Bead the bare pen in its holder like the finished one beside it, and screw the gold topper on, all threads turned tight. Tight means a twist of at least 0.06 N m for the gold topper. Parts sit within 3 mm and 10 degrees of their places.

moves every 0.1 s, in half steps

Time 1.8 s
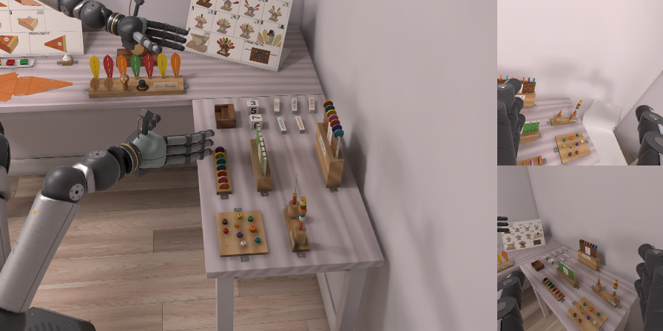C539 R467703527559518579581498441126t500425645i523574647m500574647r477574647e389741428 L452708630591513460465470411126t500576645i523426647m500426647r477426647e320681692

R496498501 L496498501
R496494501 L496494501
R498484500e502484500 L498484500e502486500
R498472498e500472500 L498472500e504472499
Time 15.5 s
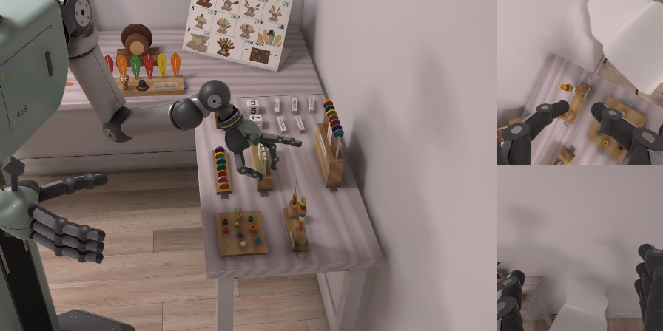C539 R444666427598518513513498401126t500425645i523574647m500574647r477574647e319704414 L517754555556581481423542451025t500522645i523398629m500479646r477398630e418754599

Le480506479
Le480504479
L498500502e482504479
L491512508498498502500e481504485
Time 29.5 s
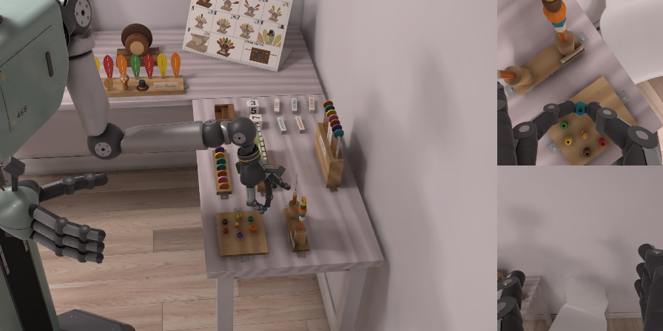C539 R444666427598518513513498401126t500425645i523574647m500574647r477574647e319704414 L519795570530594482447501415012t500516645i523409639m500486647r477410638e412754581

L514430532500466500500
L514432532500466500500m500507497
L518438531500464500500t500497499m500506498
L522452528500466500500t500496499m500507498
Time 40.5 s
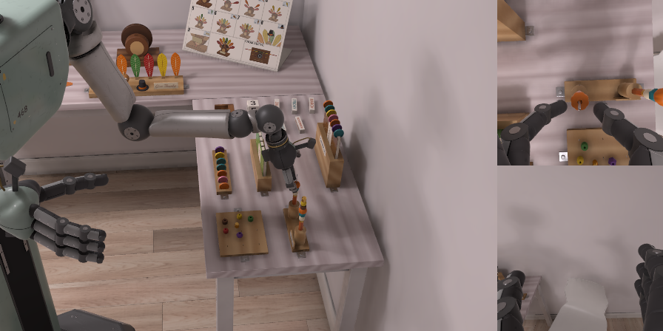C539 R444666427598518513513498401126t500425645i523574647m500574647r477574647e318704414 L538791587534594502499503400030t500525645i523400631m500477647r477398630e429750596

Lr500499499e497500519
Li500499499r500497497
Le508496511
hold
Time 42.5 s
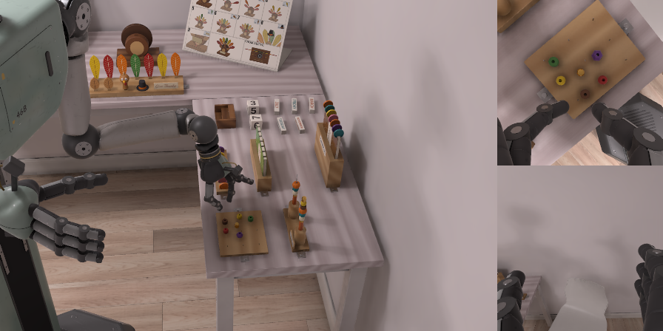C539 R444666427598518513513498401126t500425645i523574647m500574647r477574647e319704414 L490808583525595481437501423025t500523645i523399631m500480646r477400632e395756584

L484508501500508500500e498500498
L496502501500502500500e502502498
L498500502e504500497
Le504498499
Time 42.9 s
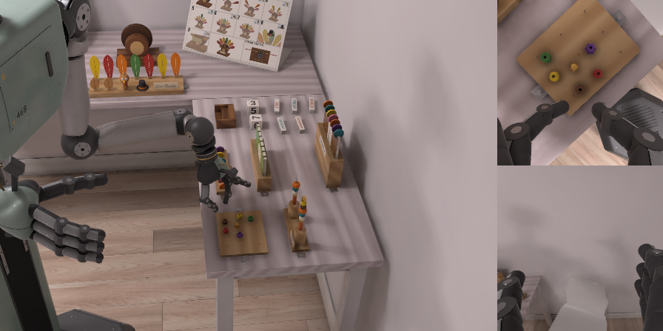C539 R444666427598518513513498401126t500425645i523574647m500574647r477574647e319704414 L488809582524595480434501425025t500523645i523399631m500480646r477400632e394756584

hold
hold
L506518499
L511536492
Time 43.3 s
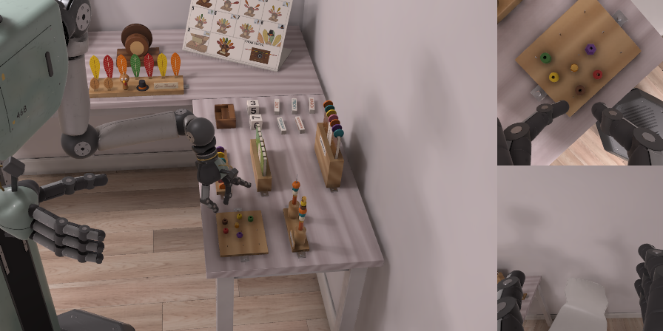C539 R444666426598518513513498401126t500425645i523574647m500574647r477574647e319704414 L489811582524595480434501425025t500523645i523399631m500480646r477400632e394757587

L509544494
L509540494
L505534495
L505528495t500499500i500498498m500501500r500497497
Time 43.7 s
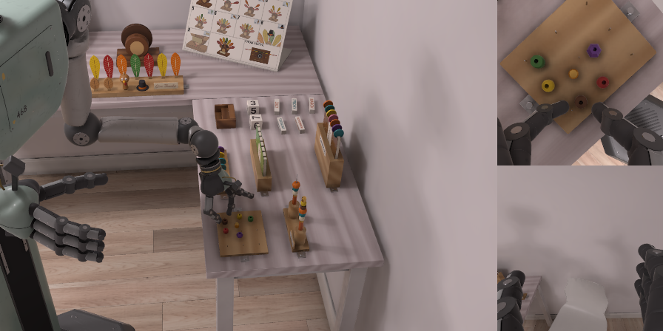C539 R444666427598518513513498401126t500425645i523574647m500574647r477574647e319704414 L491820580524595480434501425025t500523645i523399631m500480646r477400632e393757600

L504516497t500495500m500504500
L502506500
L498502502t500495500i500498498m500504500
L498502502t500495500m500504500
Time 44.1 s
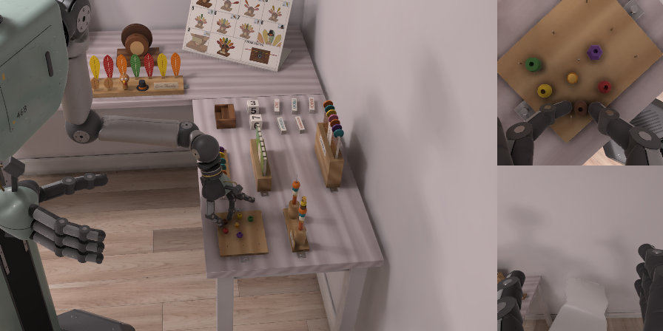C539 R444666427598518513513498401126t500425645i523574647m500574647r477574647e319704414 L492822579524595480434501425018t500518645i523400631m500483646r477401632e393757602

Lt500495500m500504500
Lt500495500m500504500
Lt500498500m500502500
Lt500498499i500498498m500505498r500497497
L500498502t500495498i500501501m500508497r500501500
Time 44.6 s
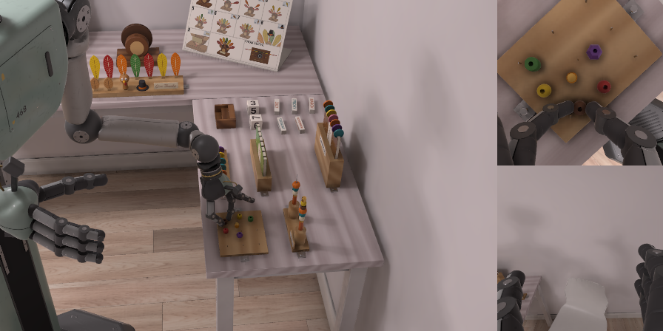C539 R444666427598518513513498401126t500425645i523574647m500574647r477574647e319704414 L491822579524595480434501425012t500515645i523400632m500486646r477402633e393757602

L500482502i500504503r500503502
L503464504t500494498i500505504m500508497r500504503
L511456504500498500500i500505504r500502501
L522454506500494500500i500506504
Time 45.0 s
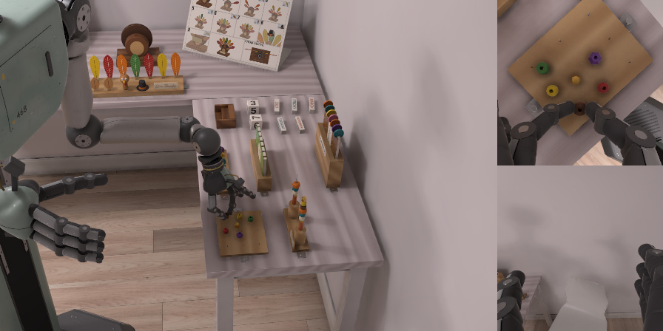C539 R444666427598518513513498401126t500425645i523574647m500574647r477574647e319704414 L493815580524595480435501424010t500515645i523405636m500487646r477410639e394757596

L542450508500488500500r500499499
L561446513498484500500
L574442515500480500500i500504503r500497498
L578436516500478500500i500505503
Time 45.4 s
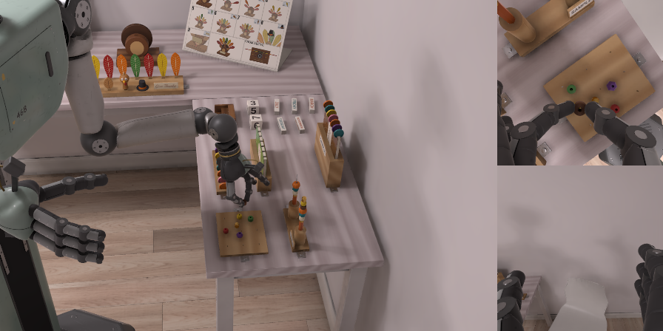C539 R444666427598518513513498401126t500425645i523574647m500574647r477574647e319704414 L507803582527595483445501416010t500515645i523411640m500487646r477412641e406756587

L581434517500478500500
L581434517500478500500i500501500
L581434517502478500500i500501500
L579436518500478500500i500502501
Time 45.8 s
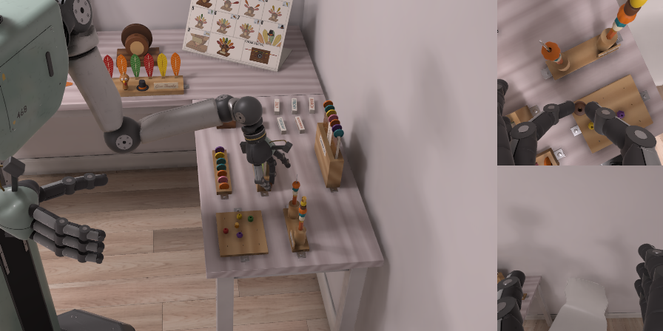C539 R444666427598518513513498401126t500425645i523574647m500574647r477574647e319704414 L525789585529595488460500408010t500515645i523415641m500487646r477411640e422752585

L574438517500480500500i500504502
L568444514500482500500
L551456513500486498500
L534470508500490498500
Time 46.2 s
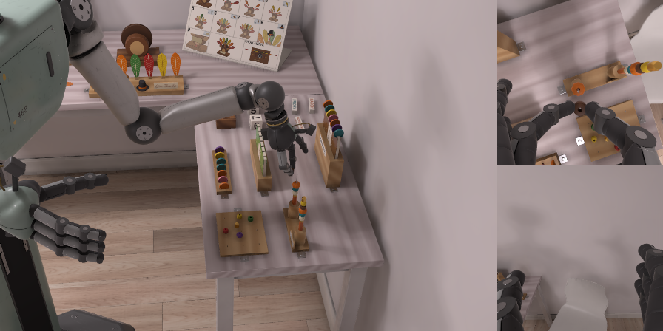C539 R444666427598518513513498401126t500425645i523574647m500574647r477574647e319704414 L538778588530595491471500404010t500515645i523418643m500487646r477411640e436746588

L515484505
hold
hold
hold
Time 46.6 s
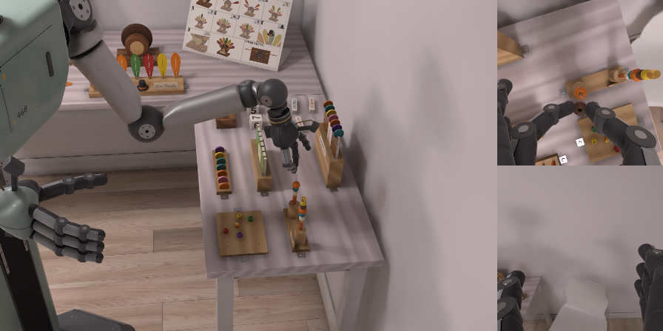C539 R444666427598518513513498401126t500425645i523574647m500574647r477574647e318704414 L539777588531595491473500404010t500515645i523418643m500487646r477411640e438745589

L507504497
L515508495
L512512498
L504514501e507496517
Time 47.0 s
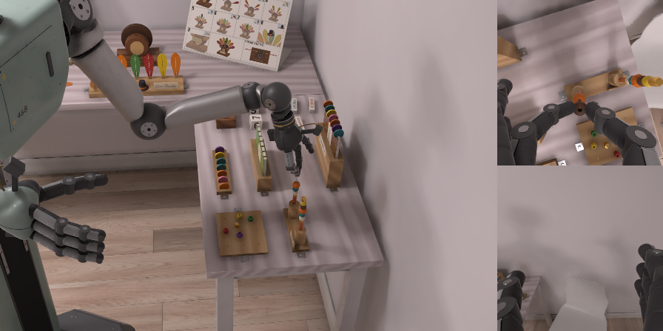C539 R444666427598518513513498401126t500425645i523574647m500574647r477574647e319704414 L542779587530595491473500404010t500515645i523418643m500487646r477411640e439745591

L498514502
L498514502
L498522502
L498530502
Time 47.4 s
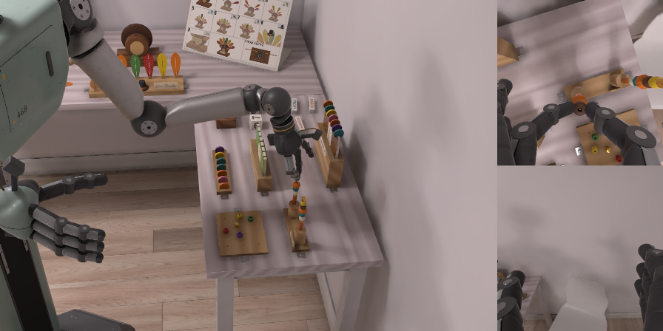C539 R444666427598518513513498401126t500425645i523574647m500574647r477574647e318704414 L542784587531595491473500404010t500515645i523418643m500487646r477411640e439745594

L496530503
L498522502t500496499m500506498
L498512502t500499499m500502499r500499500
L498506502t500501500m500499500
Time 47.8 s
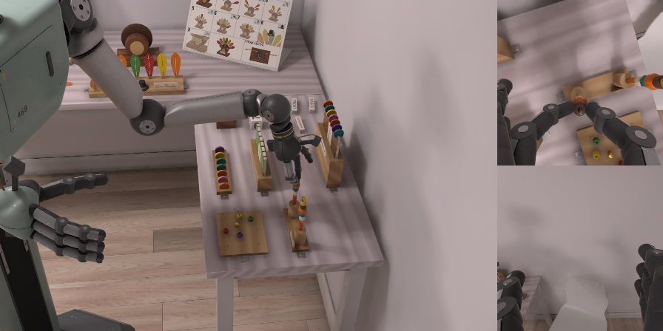C539 R444666427598518513513498401126t500425645i523574647m500574647r477574647e318704414 L542788587531595491473500404011t500515645i523418643m500486646r477411640e438745597

hold
Lt500501500m500499500r500500501
Lt500501500m500499500
Lt500503500m500497500
Lt500506500i500493496m500495500r500496497
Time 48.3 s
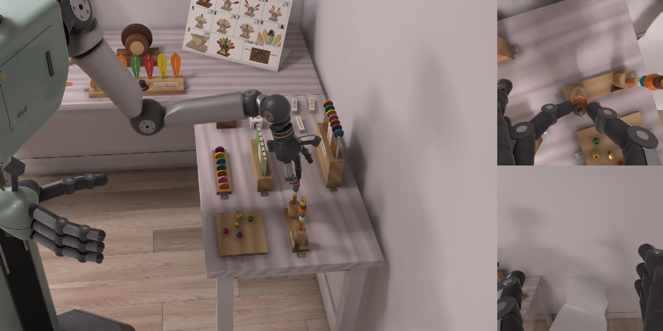C539 R444666427598518513513498401126t500425645i523574647m500574647r477574647e318704414 L542788587531595491473500404015t500517645i523418643m500484646r477412641e438745597

Lt500505500i500487492r500491493
Li500487491r500492494
L494498503i500488492m500499500
L481494506i500491493r500489491
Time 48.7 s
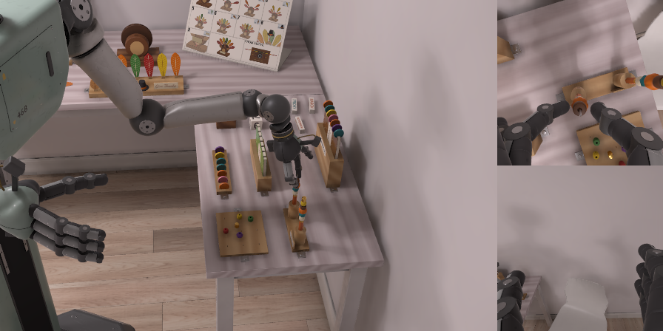C539 R444666427598518513513498401126t500425645i523574647m500574647r477574647e318704414 L542788587531595491473500404024t500521645i523404634m500480647r477408638e438746597

L461492511i500494495
L446498514500506500500r500492493
L437508512500514500500
L434524506500522500500i500498498r500496496
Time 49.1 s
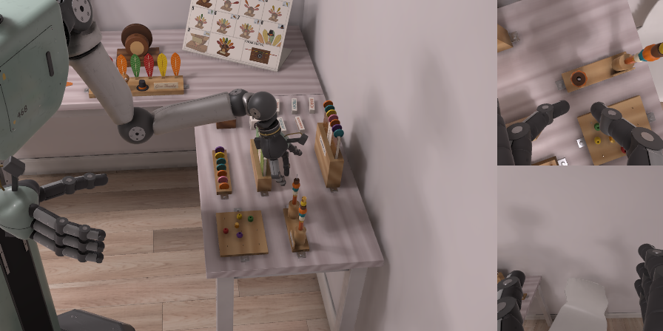C539 R444666427598518513513498401126t500425645i523574647m500574647r477574647e318704414 L531788589531595490468500405024t500522645i523402633m500480647r477401632e429750591

L431540501500530500500i500495496r500497498
L431544501500534500500
L431546501500534500500r500497497e462510481
L433544498500534500500e467508486
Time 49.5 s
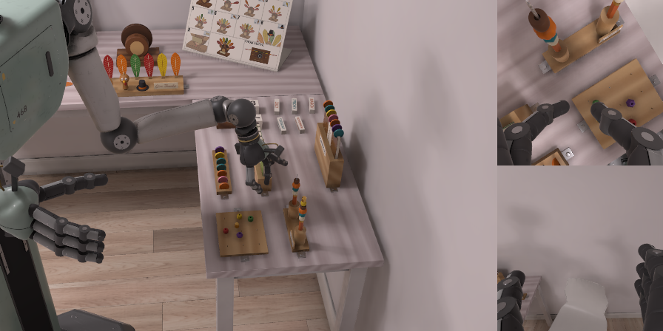C539 R444666427598518513513498401126t500425645i523574647m500574647r477574647e319704414 L516798589528595483446501416024t500522645i523399631m500480647r477399630e419753586

L433544500500534500500i500498498
L437542500498532500500
L445536500498526500500e472504481
L457528500500520500500i500498498e477502486
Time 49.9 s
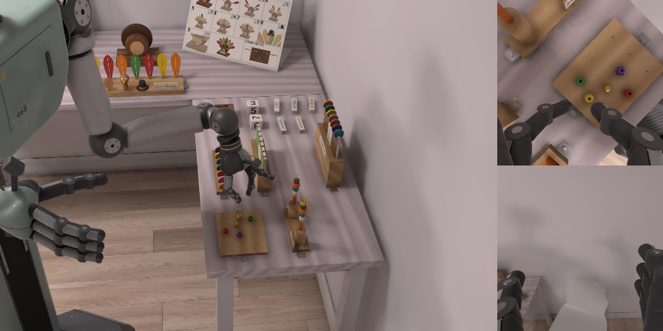C539 R444666427598518513513498401126t500425645i523574647m500574647r477574647e318704414 L503807588524594477428501430024t500522645i523399631m500480647r477398629e412754582

L470518502500514500500
L486508503i500497497
hold
L498500502500500502500
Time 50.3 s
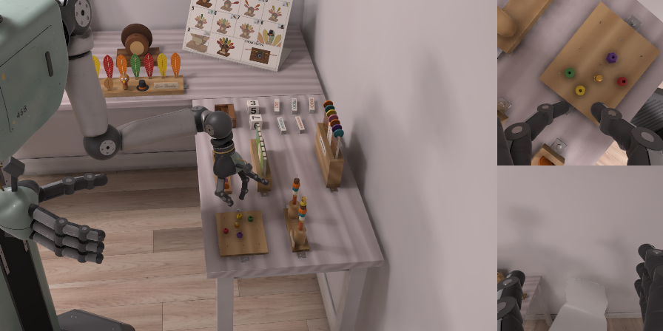C539 R444666427598518513513498401126t500425645i523574647m500574647r477574647e319704414 L499809588522594476424501435024t500522645i523399631m500480647r477398629e409755581

hold
hold
L504518497
L509536492
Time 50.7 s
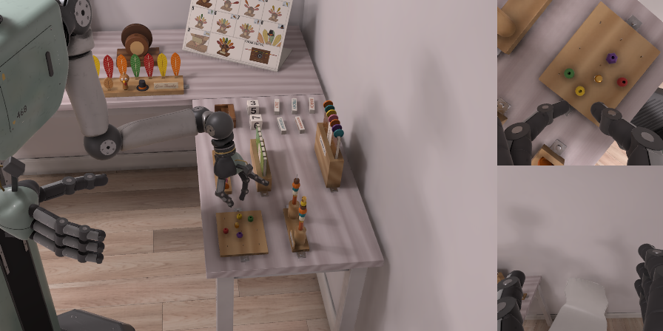C539 R444666426598518513513498401126t500425645i523574647m500574647r477574647e319704414 L500811587522595476424501435024t500522645i523399631m500480647r477398629e409755584

L507544493
L507540493
L505534493
L505526495t500498500i500498498m500502500
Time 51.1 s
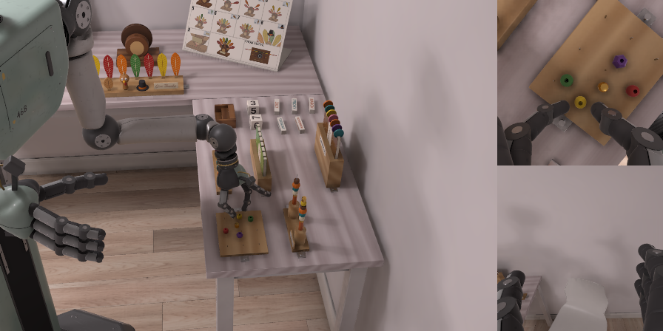C539 R444666427598518513513498401126t500425645i523574647m500574647r477574647e319704414 L502820585521595476424500435024t500522645i523399631m500480647r477398629e406756595

L504516497t500495500m500505500
L500508500t500495500
L500502500t500495500m500505500
Lt500495500m500505500
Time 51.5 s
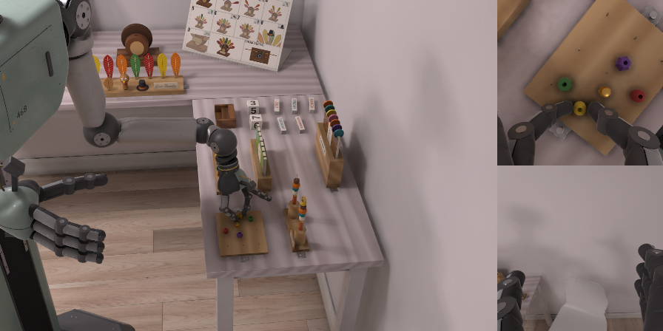C539 R444666427598518513513498401126t500425645i523574647m500574647r477574647e319704414 L502822585521595476424501435015t500517645i523400632m500485647r477398629e406756597

L500500502t500495500m500505500
Lt500497500m500502500
Lt500497499i500498498m500505498r500501501
Lt500495497i500501501m500509496r500506505
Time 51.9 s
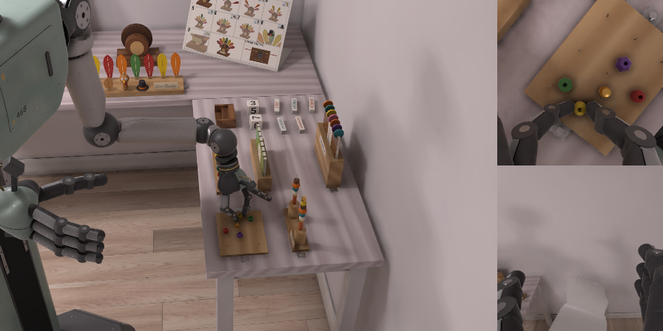C539 R444666427598518513513498401126t500425645i523574647m500574647r477574647e319704414 L502822585521595476424501435011t500515645i523400632m500487647r477398629e406756597

L498498502i500504503
L500480502t500494498i500505504m500509497r500506505
L502462502t500495499m500506498r500506505
L509452502500498498500t500496499i500503502m500505498r500507505
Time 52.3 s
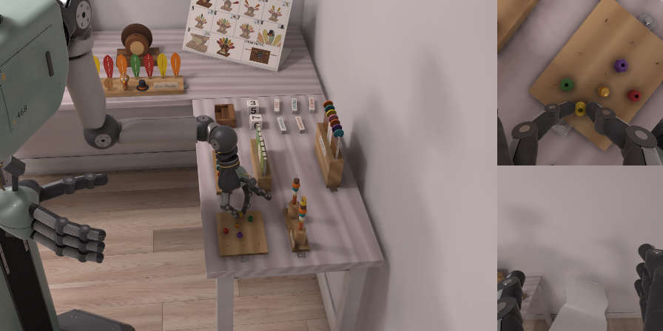C539 R444666427598518513513498401126t500425645i523574647m500574647r477574647e319704414 L503818585522595476424501435010t500515645i523405636m500488646r477404635e407756594

L517452505500492500500i500501501r500505503
L540444507500482500500i500501500r500502501
L560434507500474500500r500501500
L571426507500470500500
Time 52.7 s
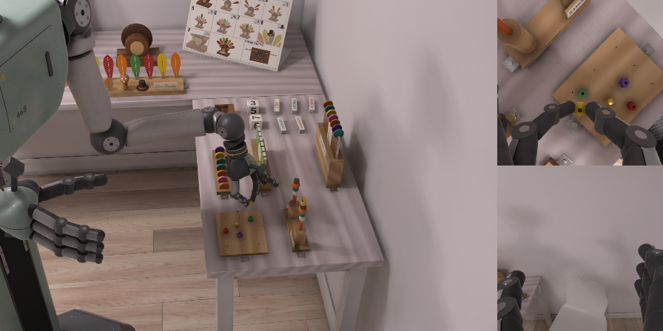C539 R444666427598518513513498401126t500425645i523574647m500574647r477574647e319704414 L511806586525594479433501426010t500515645i523407637m500487646r477409638e414754587

L577422508500468500500i500502501
L577420508500468500500
L573422509500468500500
L571424509500470500500
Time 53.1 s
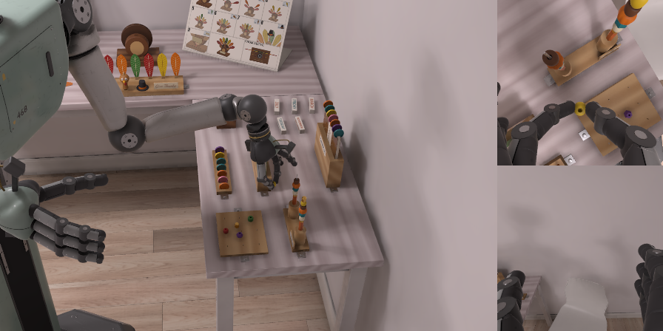C539 R444666427598518513513498401126t500425645i523574647m500574647r477574647e319704414 L525791587528594484449500414010t500515645i523409638m500487646r477410638e427750585

L563434509500474500500
L550446507500478498500
L534462506500484498500
L515482503
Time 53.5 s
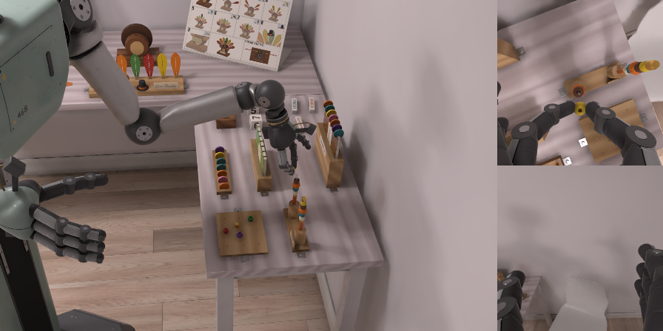C539 R444666427598518513513498401126t500425645i523574647m500574647r477574647e319704414 L538778588531594489467500406010t500515645i523409638m500487646r477410638e436746588

L505492503
hold
L498500502500500500500
L500500502
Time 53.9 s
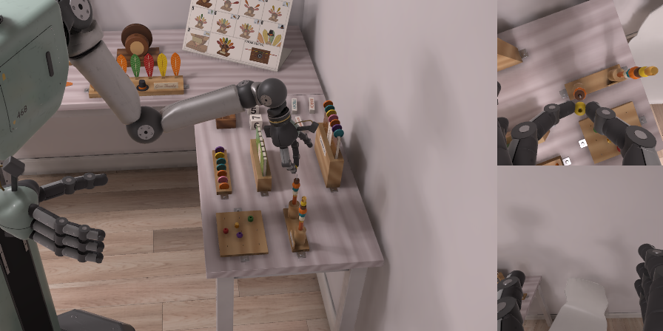C539 R444666427598518513513498401126t500425645i523574647m500574647r477574647e318704414 L539777588531594490468500405010t500515645i523409638m500487646r477410638e437745588

L508504499
L514508497
L510512498
L502514502
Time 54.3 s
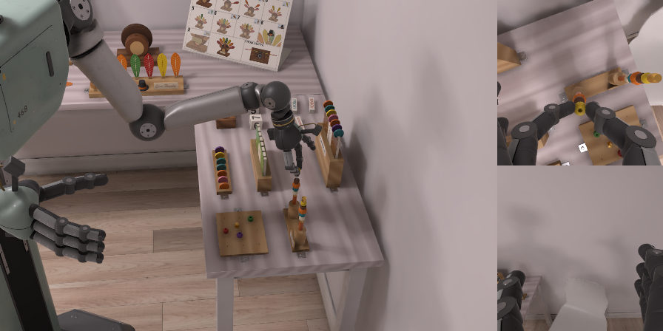C539 R444666427598518513513498401126t500425645i523574647m500574647r477574647e318704414 L542779587531594490468500405010t500515645i523409638m500487646r477410638e439745590

L498516502
L496518503
L498520502e501500518
L498522502t500497499m500504499r500499500
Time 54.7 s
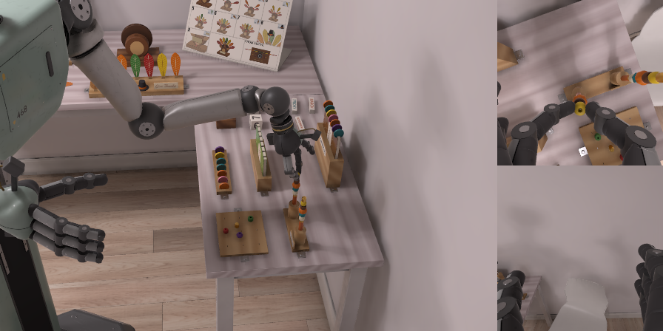C539 R444666427598518513513498401126t500425645i523574647m500574647r477574647e318704414 L542783588531594490468500405010t500515645i523409638m500487646r477410638e438745593

L498514502t500499500m500501500r500499500
L498506500t500501500m500499500r500501500
Lr500501500
Lt500501500
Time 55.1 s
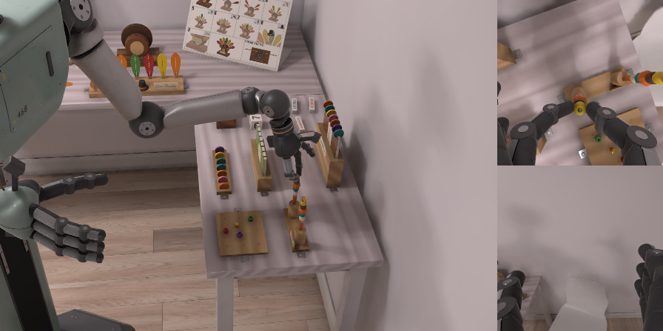C539 R444666427598518513513498401126t500425645i523574647m500574647r477574647e318704414 L542785587531594490468500405013t500516645i523409638m500486647r477410638e438746594

Lt500501500m500499500
L498500502t500503500m500497500
Lt500505500i500496498m500495500r500496498
Li500493495r500493496
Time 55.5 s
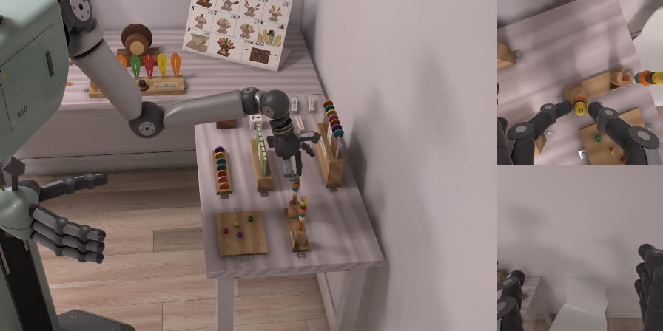C539 R444666427598518513513498401126t500425645i523574647m500574647r477574647e318704414 L542785587531594490468500405019t500519645i523406636m500482647r477408637e438746594

Li500492494r500492495
L494496503i500493494r500493494
L479492508r500495496
L457494512500500502500i500497497r500497497
